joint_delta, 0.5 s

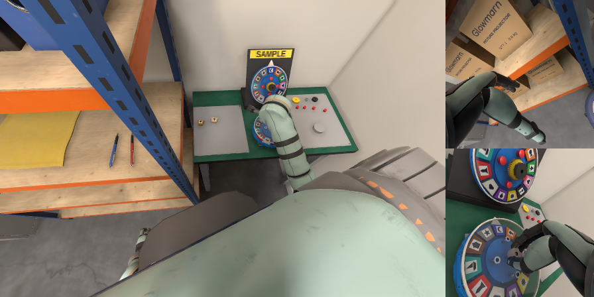R joints 1 15 5 126 30 -136 109, 348 -393 372, -1 -3 -100, 36 -93 2, 13, tips 12 26 104, 20 50 105, 6 53 105. L joints -29 16 -20 88 -19 -20 45, 177 244 81, 0 0 -100, -100 0 0, 81, tips 13 10 103, 18 -89 104, 3 -90 105. Torso joints 270. Base. Camera 100 -29 903, 39 -22 -89, -42 -91 4

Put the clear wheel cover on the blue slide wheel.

R496503496497496508501487t501515495i499493497m499491496 Lt500500500i500500500m500500500 B500500500
